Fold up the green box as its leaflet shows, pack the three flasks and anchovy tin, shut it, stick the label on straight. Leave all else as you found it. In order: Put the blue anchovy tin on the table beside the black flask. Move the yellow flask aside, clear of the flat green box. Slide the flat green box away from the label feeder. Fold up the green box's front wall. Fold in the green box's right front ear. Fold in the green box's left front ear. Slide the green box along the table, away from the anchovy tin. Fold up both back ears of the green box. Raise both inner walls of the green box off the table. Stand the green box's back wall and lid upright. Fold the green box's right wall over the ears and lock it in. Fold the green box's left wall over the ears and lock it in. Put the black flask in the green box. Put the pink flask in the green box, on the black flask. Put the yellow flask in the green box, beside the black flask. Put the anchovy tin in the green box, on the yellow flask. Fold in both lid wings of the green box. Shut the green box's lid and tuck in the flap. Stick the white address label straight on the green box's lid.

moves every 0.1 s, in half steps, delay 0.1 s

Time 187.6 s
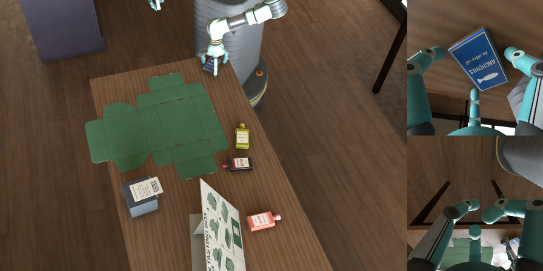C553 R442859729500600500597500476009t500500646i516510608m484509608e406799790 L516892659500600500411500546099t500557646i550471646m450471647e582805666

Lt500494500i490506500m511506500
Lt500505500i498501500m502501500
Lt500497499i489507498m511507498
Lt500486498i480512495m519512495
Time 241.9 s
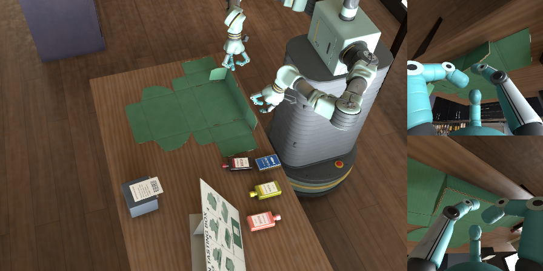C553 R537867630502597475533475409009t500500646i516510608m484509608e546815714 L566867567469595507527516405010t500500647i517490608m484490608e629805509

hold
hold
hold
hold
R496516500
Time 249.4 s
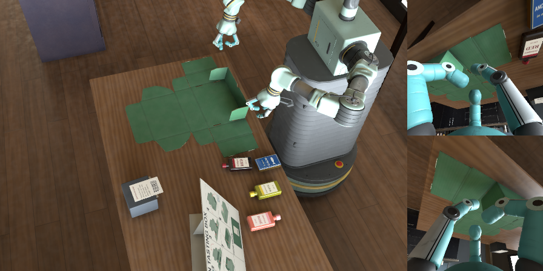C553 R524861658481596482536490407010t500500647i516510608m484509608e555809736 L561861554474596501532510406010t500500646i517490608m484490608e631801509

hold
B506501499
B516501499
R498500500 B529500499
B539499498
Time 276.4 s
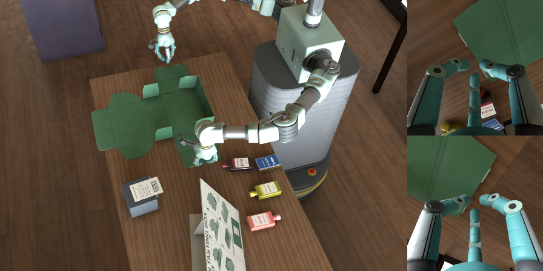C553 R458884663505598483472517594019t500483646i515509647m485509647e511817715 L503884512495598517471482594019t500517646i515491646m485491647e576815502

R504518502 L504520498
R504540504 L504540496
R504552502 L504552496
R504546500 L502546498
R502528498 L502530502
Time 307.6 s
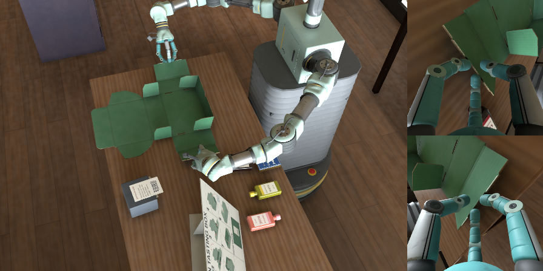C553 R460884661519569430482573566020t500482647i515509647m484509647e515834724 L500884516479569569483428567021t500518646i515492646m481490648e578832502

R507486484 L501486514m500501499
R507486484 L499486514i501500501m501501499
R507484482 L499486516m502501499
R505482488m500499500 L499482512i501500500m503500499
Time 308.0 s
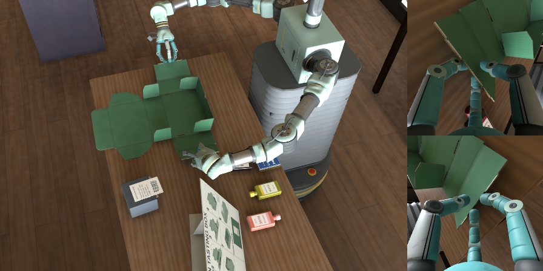C553 R461883659520569430482573566022t500482647i517508647m482508647e515834724 L500882518479569570483427566021t500518646i516492647m482491647e578831501

R505480490i501500500m501500500 L501482512
R507482492m502500499 L501482510
R507484490i500500499m502501499 L501482512i500501500
R507484488i499499499 L499482512i499501500
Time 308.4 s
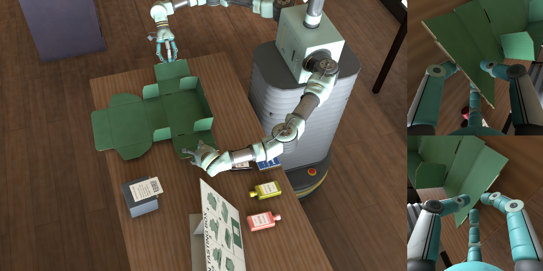C553 R461880657520568430482573566022t500482647i518509648m483508647e515833724 L499880519479569570483427566021t500518646i517491647m484491647e578830501

R507484486i498499499e495488492 L499482514
R507482486i498499499 L499484516
R507482486 L499482518i499502499
R507482486i498499499 L499484516
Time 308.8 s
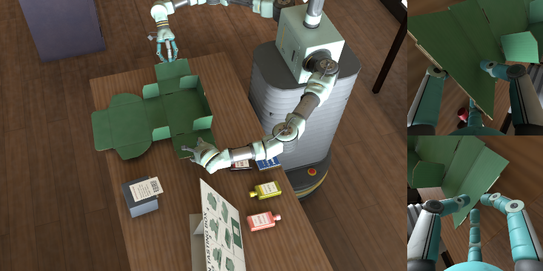C553 R462878655520568430482573566021t500482647i516509647m485509646e515831724 L499878521479569570483427566021t500518646i516491647m484491647e579829500

Ri498498500 L501486512i498502499
Li499501499
hold
R502496498
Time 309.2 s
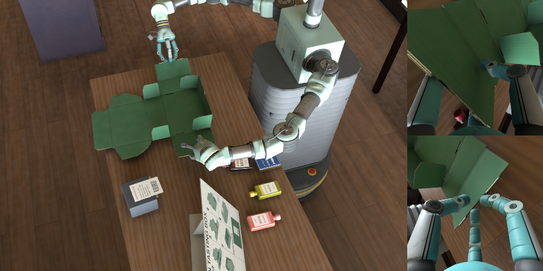C553 R462876654520568430482573566020t500482647i515509647m484509646e515830724 L498876523479569570483427566020t500518646i515492646m484491647e579828500

hold
Ri500498500
R504498498496500500500 Lt500495500i496502500m504502500
R504498498490500497500i501498500 L502498502502500502500
R504500500484500497500 Lm504502500
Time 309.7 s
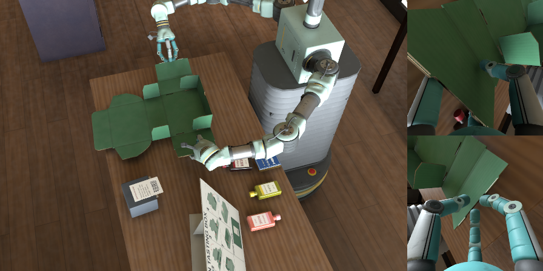C553 R462876653520568429482574565019t500482647i514509647m484509646e515830724 L498876523479568570483427566016t500516647i514492646m486492647e579828500

R502500500480502495500 L502498504504500502500t500495500i496503500m505503500
R504502500478500494500 L502498504t500495500i496503500
R504502498478500494500i501498499 L502498504504500500500i496503500m505503500
R504502498478500494500 L502498504504502500500t500501500i496504500m501500500
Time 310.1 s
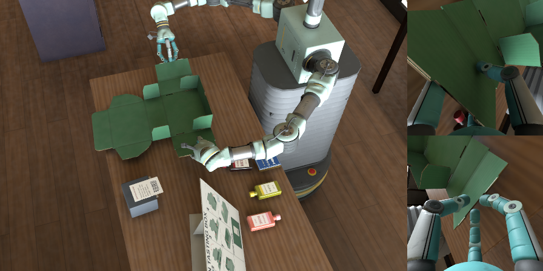C553 R462877653522558422484581556019t500482647i515509647m484509646e516834724 L498876523478567571484426565007t500510647i510493647m490494647e579829500

R502502498478500494500i501498499 L502498504504502502500t500501499i495504499
R504502498478500494500 L504500504504500502500t500501500i495505499
R504502496478500494500i502499500 L504500504504500502500t500491496i491507493m511507494
R504502496482500495500i502499501 Lt500483492i483512486m520512487
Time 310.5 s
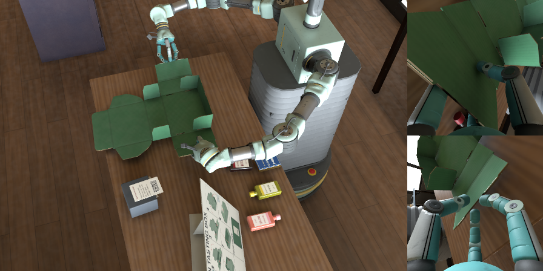C553 R462877653523548416487587547019t500482647i515508646m484509646e516838723 L498877523478565573484424563003t500511646i505495647m492495647e579830500

Lt500478487i476516479m527516479
Lm525515480
Li477516480
Ri500499501 Li478516481
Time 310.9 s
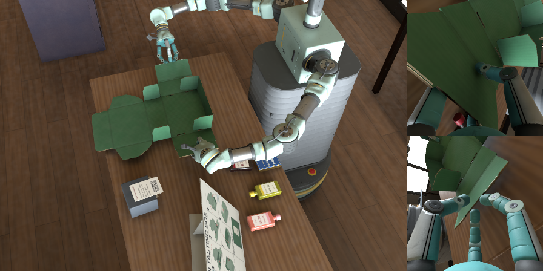C553 R462877653524544413489590542020t500482647i516508646m484509646e516840723 L498877523478565573485424563000t500508646i505495646m494495646e579830500

hold
hold
R504502498 L502506502
R506506496 L502514502
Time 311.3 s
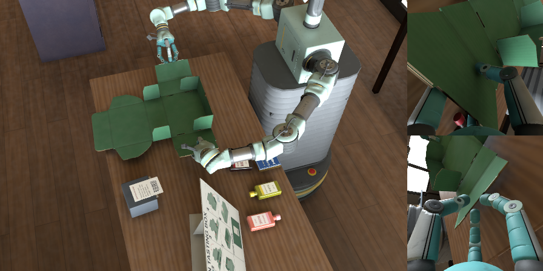C553 R462877653524544413489590542020t500482647i516508647m484509646e516840723 L498877523478565573485424563000t500508646i505495646m494495646e579830500

R506512494 L502522502
R507512492i500499500 L502524502
R505514492 L502524502
R505514492i500500499 L504524502
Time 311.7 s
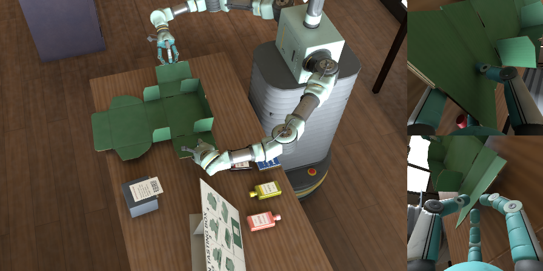C553 R462879652524544413489590542020t500482647i515508647m484509646e516841722 L498880523478565573485424563000t500508646i505495646m494495646e579832501

R505514492 L504526502
R505512492 L504526502
R507512492 L502526502
R507510492 L502524500
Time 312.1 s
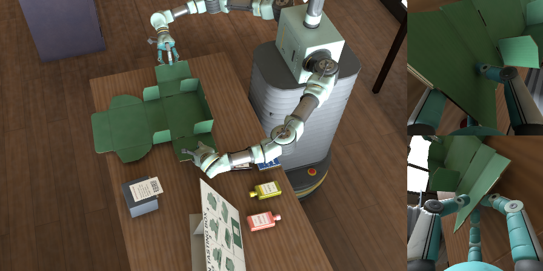C553 R463882651524544413489590542020t500482647i515509646m485509646e516843721 L498885523478564573485424563000t500508646i505495646m494495646e578835502

R507508490 L504516500
R507506486 L504506502500500500500i477516480
R507506484 L504500502
R507506484
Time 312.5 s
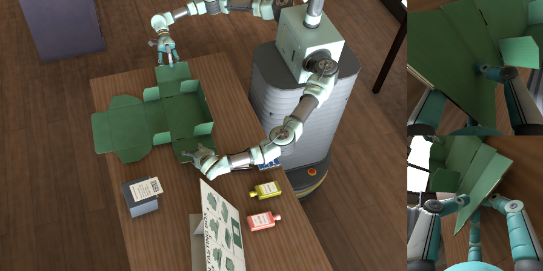C553 R463884649524544413489590542020t500482647i515509646m485509646e516843721 L498888523478564573485424563000t500508646i505495646m494495646e577836502

R507504484i500499501
R507504486
R507502488
hold
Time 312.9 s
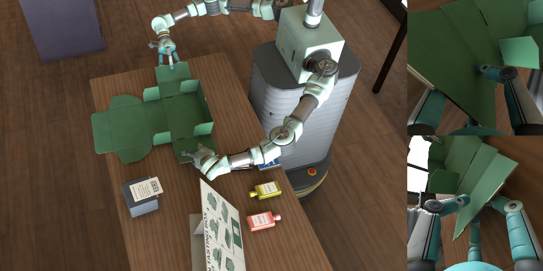C553 R464885647524544413489590542020t500482647i515509647m485509646e516844720 L498888523478564573485423563000t500508646i505495646m494495646e577836502

hold
hold
Ri500499499
hold
Rt500505500i494497499m504498500
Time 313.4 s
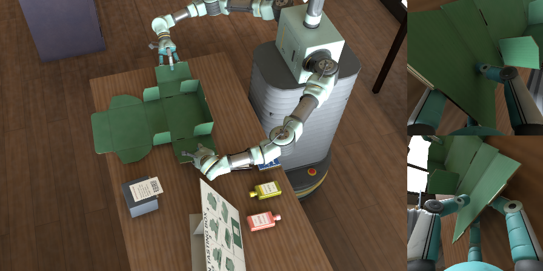C553 R464885646524544413489590542020t500482647i515509647m485509646e516845720 L498888523478564573485423563000t500508646i505495646m494495646e577836502

Ri495497500
Rt500505500m504498500
Rt500505500i495497500m504497500
Rt500505500i495497500m504497500
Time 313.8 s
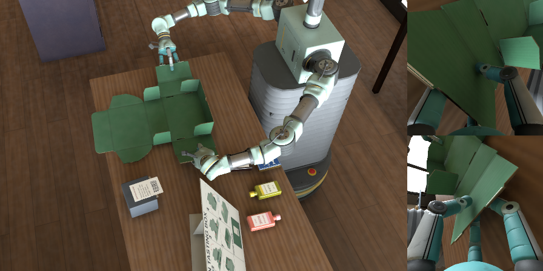C553 R464885646524544413489590542011t500487647i511507647m488507647e516845720 L498888523478564573485423563000t500508646i505495646m494495646e577836502

Rt500505500i495496500m504497500
Rt500500499i495496499m501500500
Rt500505497i493495495m507496496
Rt500513492i484489488m516490489
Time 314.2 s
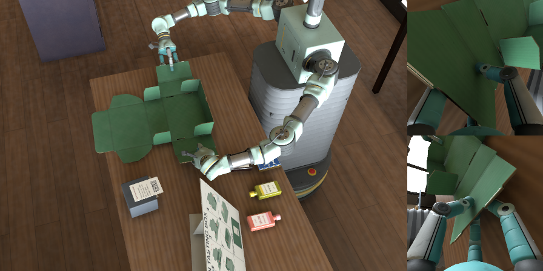C553 R464885646524544413489590542005t500490647i508506648m490506647e516845720 L498888523478564573485423563000t500508646i505495646m494495646e577836502

Rt500521488i477485480m524486482
Rt500521487i477485480m523486481
Rm522487483
R502498498i478485481m522486482
hold
R504498498
hold
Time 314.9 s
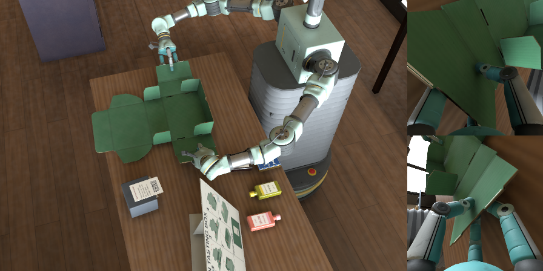C553 R464885646524544413489590542000t500492646i505505646m494505645e516845720 L498888523478564573485423563000t500508646i505495646m494495646e577836502

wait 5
Ri479484482m523486481
R504496500
Lt500481489
hold
hold
Lt500490495i487509491m513508491
Lt500500499i499500500m501500500
Lt500501500i501499500m499499500
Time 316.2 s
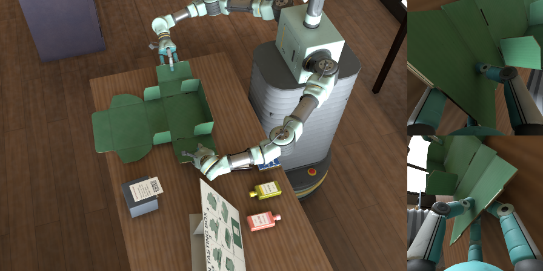C553 R464885646524544413489590542000t500492646i505505646m494505645e516845720 L498888523478564573485424563001t500509646i505494646m494495646e577836502

Lt500503500i502499500m498499500
Lt500503500i503499499m497499499
Lt500507500i507498500m494498500
Li508498500m494498500
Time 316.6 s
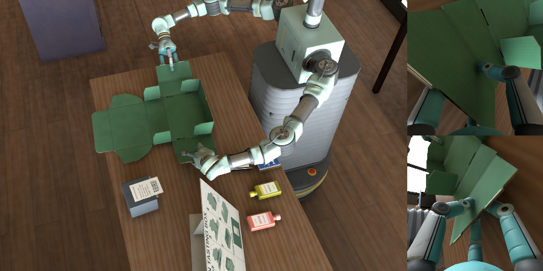C553 R464885646524544413489590542000t500492646i505505646m494505645e516845720 L498888523478564573485424563007t500512646i507493646m491493646e577836502

Li509498500m494498500
Li507499500m496499500
Li503500500m497499500
Li500500501m497500501
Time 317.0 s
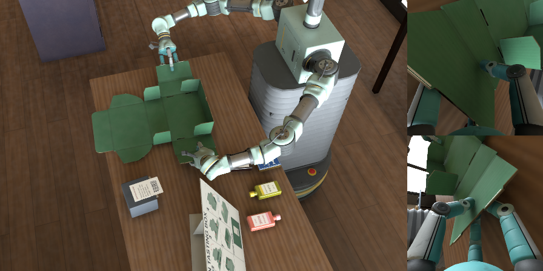C553 R464885646524544413489590542000t500492646i505505646m494505645e516845720 L498888523478564573485424563021t500517646i517491646m484491646e577836502

Ri480484483m522486482 Lm498500501
R502498502 L502498500
R502498506 L500496500i498501500
R501498512502500500500 L496496500m501501500
R499498516 L494496500m502501500
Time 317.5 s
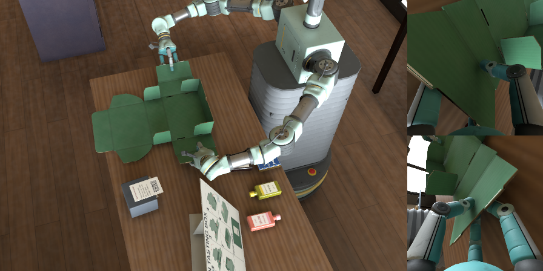C553 R464885646524544413489590542000t500492646i505505646m494505645e516845720 L498888523478564573485423562020t500517646i515491647m483491647e577836503

R499498518502500502500 L494496500
R499498520502500502500 L494496500
R499498520504500502500 L494494498i501500500
R497498520 L492494497
